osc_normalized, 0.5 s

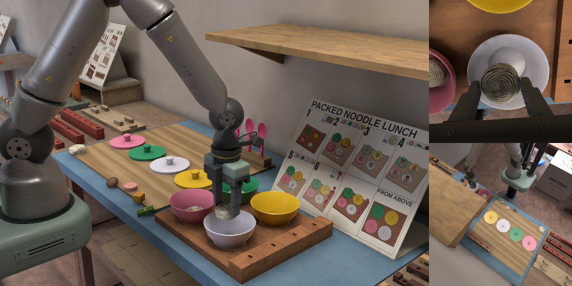R 397 -245 106, 0 1 -100, 1 -100 -1, 52. Base. Camera -238 -1023 650, 57 74 -36, 79 -62 -2

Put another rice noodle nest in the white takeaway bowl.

[-0.002, -0.060, -0.125, 0.003, 0.001, 0.001, 0.13, 0.000, 0.000, 0.000]
